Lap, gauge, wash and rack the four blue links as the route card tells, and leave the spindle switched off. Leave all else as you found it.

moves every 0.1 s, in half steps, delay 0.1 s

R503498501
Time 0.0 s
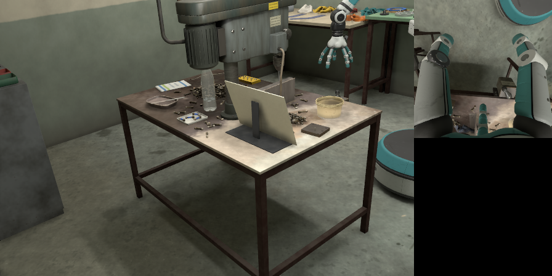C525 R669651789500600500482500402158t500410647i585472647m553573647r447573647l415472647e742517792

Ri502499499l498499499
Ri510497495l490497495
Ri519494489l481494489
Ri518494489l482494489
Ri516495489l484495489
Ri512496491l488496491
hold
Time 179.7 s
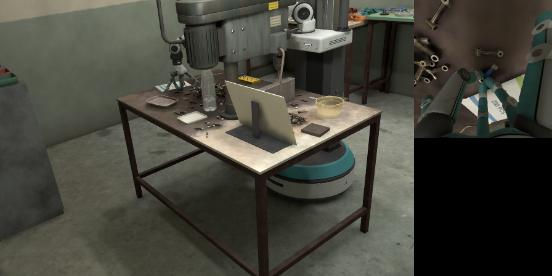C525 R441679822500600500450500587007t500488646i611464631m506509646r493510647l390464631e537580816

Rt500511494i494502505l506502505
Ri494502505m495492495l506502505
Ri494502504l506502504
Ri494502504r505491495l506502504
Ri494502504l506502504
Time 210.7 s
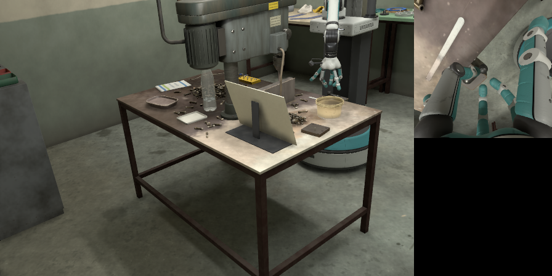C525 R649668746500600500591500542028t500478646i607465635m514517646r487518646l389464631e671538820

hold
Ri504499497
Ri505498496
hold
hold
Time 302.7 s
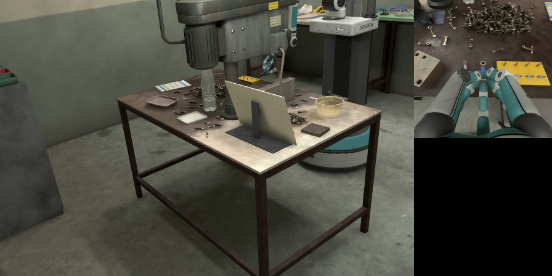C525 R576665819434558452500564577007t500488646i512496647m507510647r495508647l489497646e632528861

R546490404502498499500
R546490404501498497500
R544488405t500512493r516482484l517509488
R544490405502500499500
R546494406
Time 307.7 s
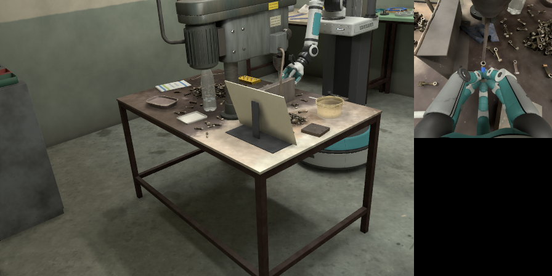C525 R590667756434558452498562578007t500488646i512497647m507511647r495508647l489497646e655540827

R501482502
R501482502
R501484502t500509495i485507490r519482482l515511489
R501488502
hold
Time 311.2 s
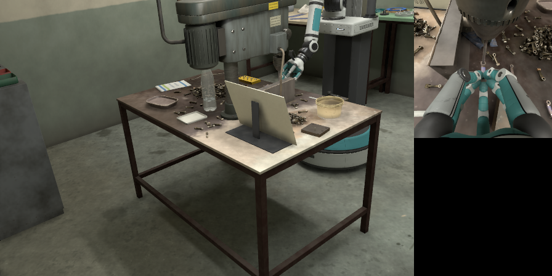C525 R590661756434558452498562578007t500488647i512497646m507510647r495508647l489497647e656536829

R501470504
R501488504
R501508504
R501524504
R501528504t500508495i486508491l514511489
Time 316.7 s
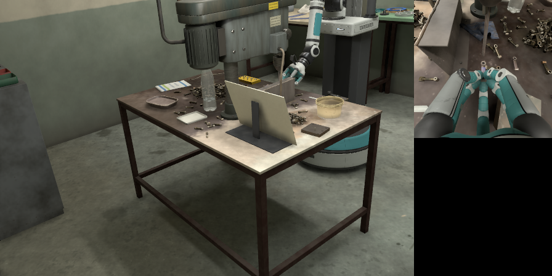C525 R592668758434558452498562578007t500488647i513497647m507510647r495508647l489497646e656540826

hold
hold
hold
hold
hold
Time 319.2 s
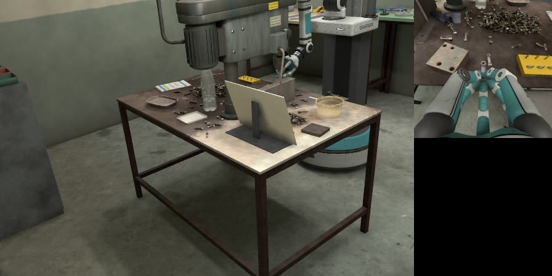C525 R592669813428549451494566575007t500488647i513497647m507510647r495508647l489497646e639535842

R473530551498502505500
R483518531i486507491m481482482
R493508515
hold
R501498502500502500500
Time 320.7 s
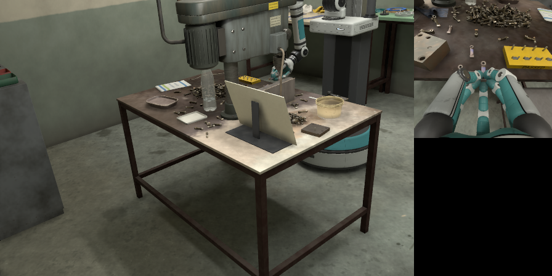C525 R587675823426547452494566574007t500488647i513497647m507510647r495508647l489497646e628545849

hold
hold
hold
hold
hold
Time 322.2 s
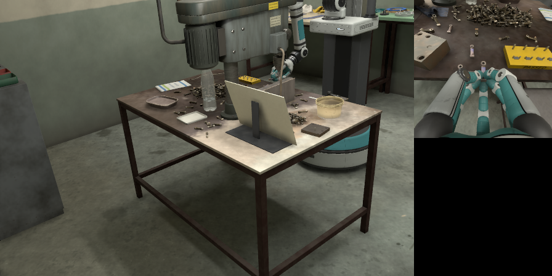C525 R587677822426547451493566574007t500488647i513497647m507510647r495508647l489497646e627545849

R497522499
R500514500
R501506502t500506497i490505494m486486487r514486487l511508492
Rt500502499i496502498m495495496r505495496l504503497
Rt500499500i501500500m501500500r499500500l499500500
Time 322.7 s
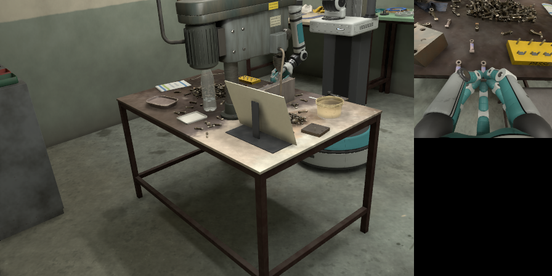C525 R586681822427547451493567574007t500487647i513497647m507510647r496508647l489497647e626550848

hold
Rt500499500m500501500r500501500
Ri501500499r500501499l499500499
Rt500497499i503499499m501502499r499502499l498500499
Rt500493499i507498499m504505499r495506499l493498499
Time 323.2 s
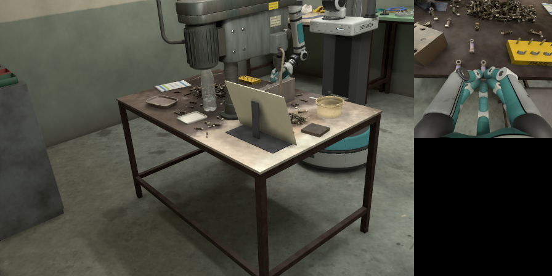C525 R587681822427547451493567574011t500485647i515496647m509512648r494510647l487496647e626550848

Rt500493499i507497500r494507500
Rt500496500i504498501l495498501
Ri500499501r497503500
Rt500501500r499501500
Rt500501500
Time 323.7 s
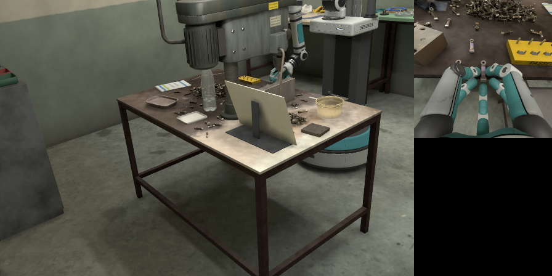C525 R587681822427547451494567574026t500479646i520493647m512517647r488517646l480494647e626550848

hold
hold
hold
hold
hold
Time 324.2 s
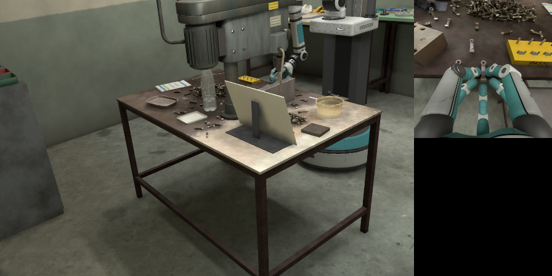C525 R587681822427547451493567574025t500480646i520493647m512517647r488517646l480494647e626550848

hold
hold
hold
hold
hold
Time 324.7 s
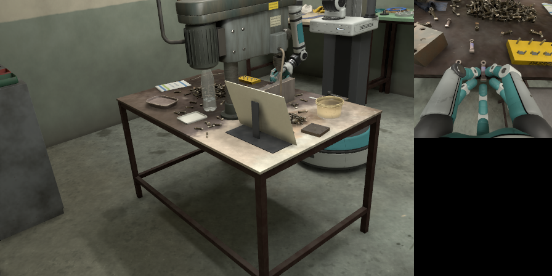C525 R587681822427547451493567574025t500480646i520493647m512517647r488517646l480494647e626550848

hold
hold
hold
R504494505
R509490508
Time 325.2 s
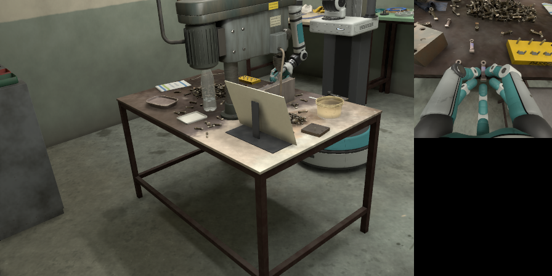C525 R587681822427547451493567574025t500480646i520493647m512517647r488517646l480494647e626550848

R517484511
R520482514
R517484513
R510488511m499499500r500499500l501500500
R498494518
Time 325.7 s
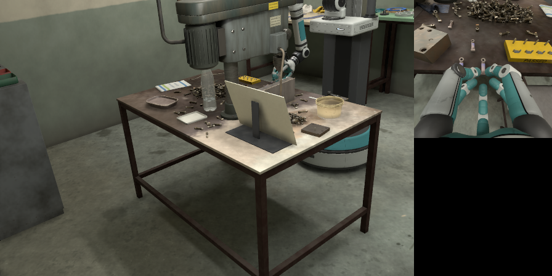C525 R591678825427547451494567574025t500480646i519493647m512517647r488517646l480494647e627547849

R485498530499500498500
R471500550
R456498570499498498500
R448500583499498496500
R444500591497500497500
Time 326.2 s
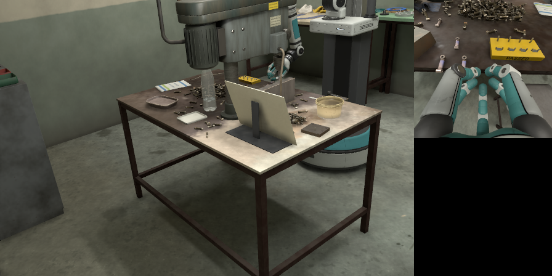C525 R583678837428548450494567574024t500480646i519493647m512516647r488516646l481494647e620546862

R444498589497500497500
R443498587499500496500
R440496586
R438496584499500498500
R437496583499498496500
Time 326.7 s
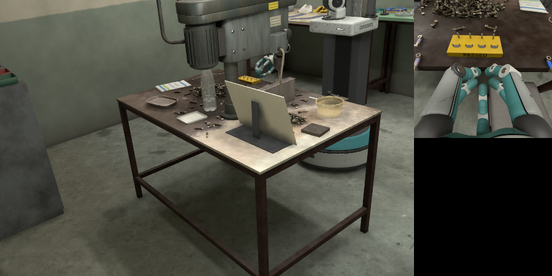C525 R567678861429550450496568573024t500480646i519493647m512516647r488516646l481494647e614545891

R437494583
R437492583499500498500
R437494581
R440494578499500498500
R448494571
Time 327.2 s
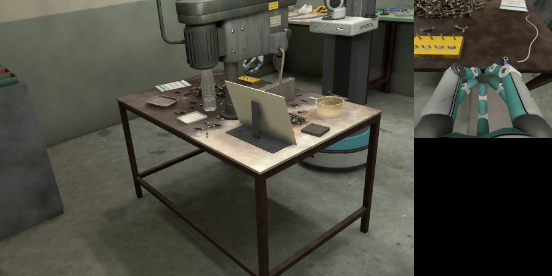C525 R549677884431551448497569572024t500480646i519493647m512516647r488516646l481494647e615545910

R460494551499502498500
R475496532
R490496514500500500500
hold
R502498499
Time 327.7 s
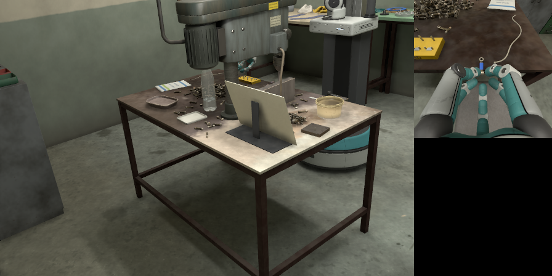C525 R540676894432551448498570572024t500480646i519493647m512516647r488516646l481494647e615548918

hold
hold
hold
R504498499
R505498496
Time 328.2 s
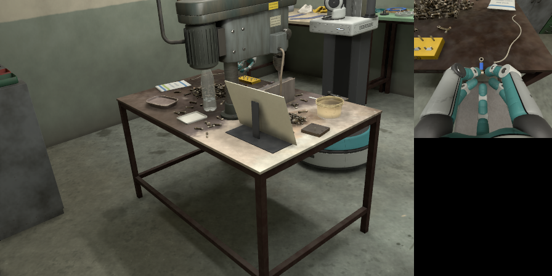C525 R540676894431551448498570572024t500480646i519493647m512516647r488516646l481494647e615548918

hold
hold
hold
hold
hold
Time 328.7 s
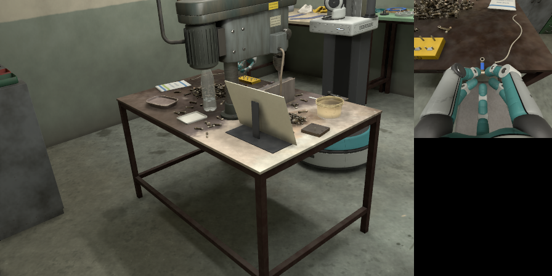C525 R541676894431551448498570572024t500480646i519493647m512516647r488516646l481494647e615548917

hold
hold
hold
hold
hold
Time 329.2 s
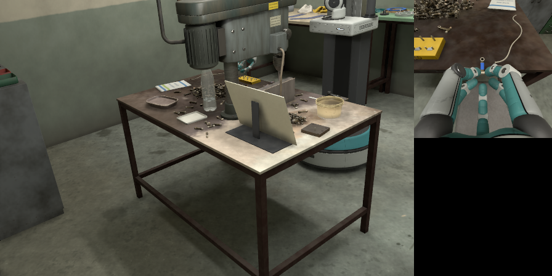C525 R541676894431551448498570572024t500480646i519493647m512516647r488516646l481494647e615548917

hold
hold
hold
hold
R498504494
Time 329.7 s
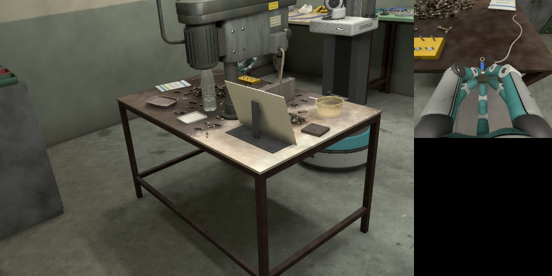C525 R541676894431551448498570572024t500480646i519493647m512516647r488516646l481494647e615548917

R492512490
R485518486502498499500
R482518483
R484514484
R490508491
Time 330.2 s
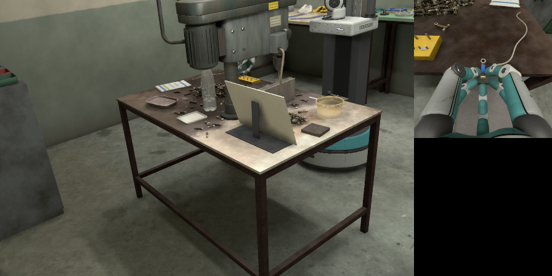C525 R538680891432552448497569572024t500480646i519493647m512516647r488516646l481494647e613552915

R496502495
hold
hold
hold
hold
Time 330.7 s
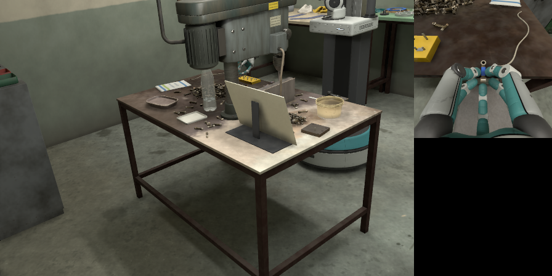C525 R536682889432552448497569572024t500480646i519493647m512516647r488516646l481494647e612553914

hold
Rt500502500i497501500m498498500r502498500l503501500
Rt500504500i495502500m497496500r503496500l505501500
Ri495502500m497496500l506501500
Rt500504501i495502500m497495500r503496500l506502500
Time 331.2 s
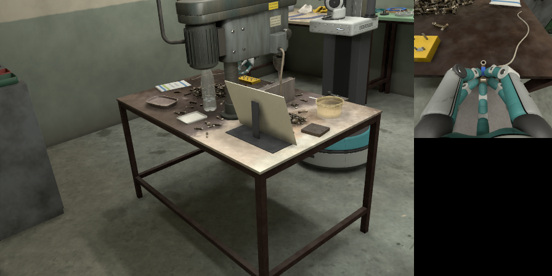C525 R536682889432552448497569572019t500482646i517494647m510514647r490514647l484495647e612553914

Rt500504501i494502500m497495500r503496500l506502500
Rt500505500i499500499m497495500r503496500l506502499
Rt500501499m499499499r503496500l502500499
Rt500500499r503495500
Rr504495500
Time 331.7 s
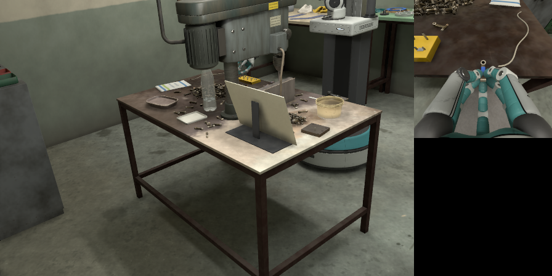C525 R536681889432552448497569572011t500485647i515495647m508511648r493509647l488496648e613553914

Rt500502499i498501499m498497498r504494500l503502498
Rt500508496i490503495m493491494r506492493l511504494
Rt500513493i483506490m489485489r510486486l518506489
Rt500515491i480507487m486483486r512483483l521508486
Ri481506488l520507487
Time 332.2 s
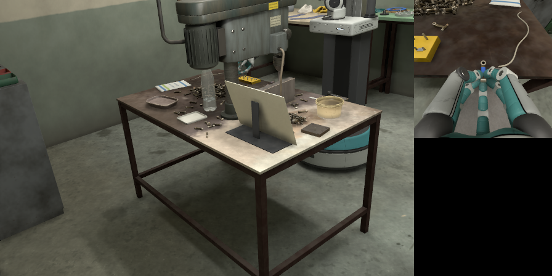C525 R536681889432552448497569572007t500487646i514496646m508509646r495508647l490496647e612553914

Rt500512493m487484487
hold
hold
hold
hold
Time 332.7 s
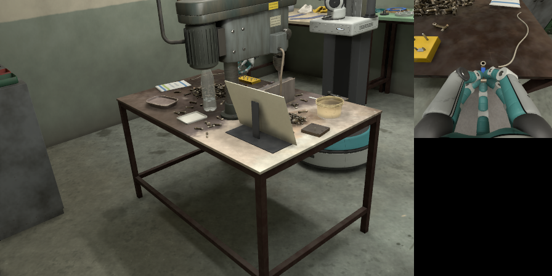C525 R536681889432551448497569572006t500487646i514496646m508509646r495507647l490496646e612553914

hold
hold
Ri481505488m486485488l518508488
hold
R503496501
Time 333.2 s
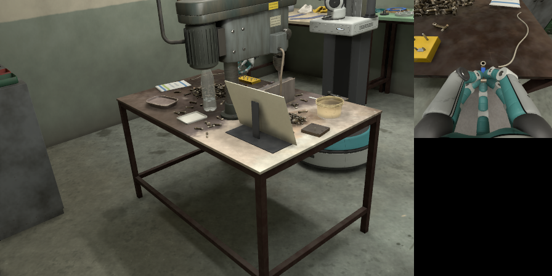C525 R536681889432551448497569572006t500487646i514496646m508509646r495507647l490496646e612553914

R503490501
R504480501
R504464501
R506456500
R509454495i484505490l518509488
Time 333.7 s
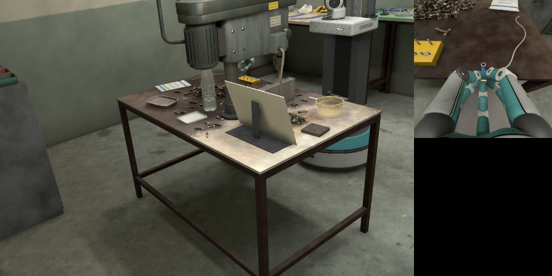C525 R536676890432552448497569572006t500488646i512495645m508509646r495507647l490496646e614549914

R520458478
R533466455
R548474435502500499500
R557478419
R561480412
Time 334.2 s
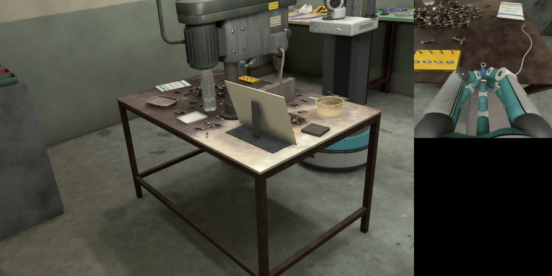C525 R543668881432553449498568573006t500488645i511495645m508509646r495507647l490496646e618538908

R560484410502498499500i485506490r512482485l518510487
R558490410
R553498408502498499500
R548504405501500497500
R547506404501500497500
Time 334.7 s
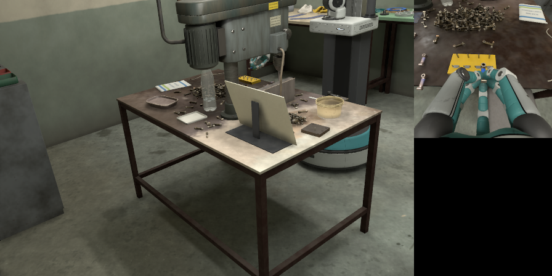C525 R560665853433554449498567574006t500488645i512496645m507510647r495507647l490496646e621531889

R547504404502498499500
R547500404502498499500
R546494404
R546490404t500511494i485506490m485485487l517511487
R547488404499500498500
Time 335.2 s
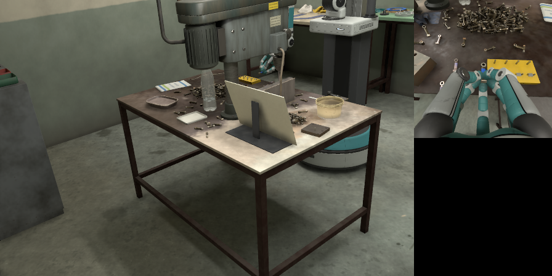C525 R573665826434556450498566575006t500488645i512496645m507510647r495507647l490496646e628530867

R547488404
R547488404
R546488404502498499500
R546488406
R546488406499500498500
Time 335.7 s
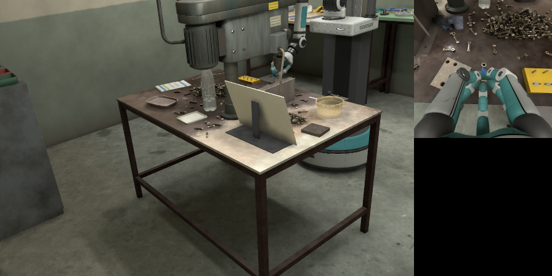C525 R586663799435557450498565576006t500488646i512496645m507510647r495507647l490496646e642528847

R546490406499500498500
R544494407i486506491m486484487r512481484l517512488
R540504412502498499500
R534520419501498497500
R519530432501498497500
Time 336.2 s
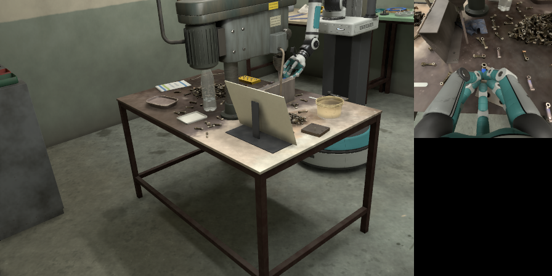C525 R598663773436558450499564577006t500488646i512497645m506510646r495507647l490496646e655529834

R498528446
R480518458502500499500
R468506467t500510494m487483487l517513487
R468498475
R478496484
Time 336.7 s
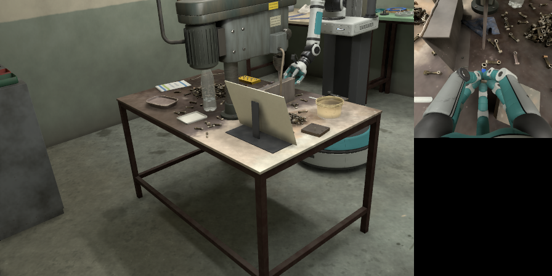C525 R594668759436560451500563578006t500488646i512497645m506510646r495507647l490496646e656538827

R487496492
hold
hold
hold
hold
